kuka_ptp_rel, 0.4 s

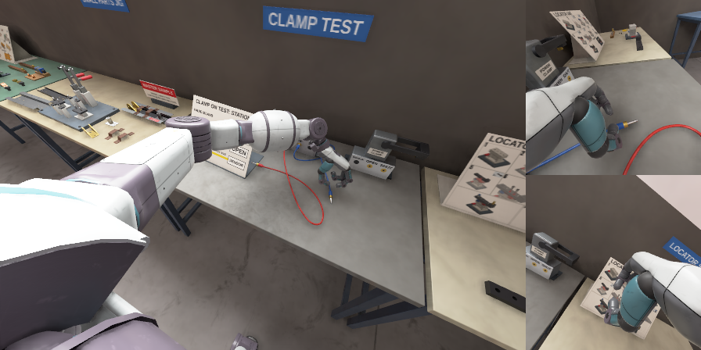R joints 26 51 5 117 44 -75 18, 662 -456 309, 30 0 -96, 96 0 30, 11, tips 24 36 134, 26 81 135, 9 55 93. L joints 74 29 -83 72 111 -58 -36, 684 -2 43, -36 -11 -93, -31 95 0, 11, tips 24 -36 133, 26 -81 135, 9 -55 92. Torso joints 561. Base. Head 26 49. Camera 109 35 679, 59 29 -75, 45 -90 0

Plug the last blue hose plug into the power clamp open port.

L: PTP_REL {A1 -1.56, A2 -0.27, A3 -0.14, A4 0.35, A5 -0.97, A6 1.19, A7 -0.25}
